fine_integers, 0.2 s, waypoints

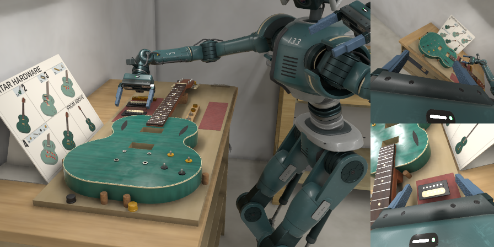R 618 -194 75, 30 72 -63, 92 -39 0, 110. L 180 348 411, 89 -7 -46, 5 -97 24, 110. Base. Camera 699 1265 616, -17 -90 -39, -98 19 1
61792,-19443,7533,-20609,-13701,-9783,11000,18015,34750,41082,25218,2463,15184,11000,0,0,0

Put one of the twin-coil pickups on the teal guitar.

61792,-19442,7534,-20608,-13714,-9784,11000,18013,34763,41110,25217,2464,15184,11000,-8,-9,1
